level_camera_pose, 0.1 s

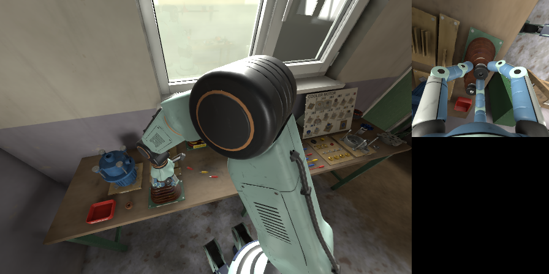R -171 582 288, -1 100 1, 9 1 -100, 33, tips 0 -24 147, 21 12 147, -21 12 147. Base. Head -26 46. Camera 1428, 0 72 70, 100 0 0
R457645322499600501509501400033t500500500i500500500m500500500 B500500500 E500500

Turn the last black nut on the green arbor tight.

R457645322499600500554501416024t500505500i496498500m504498500
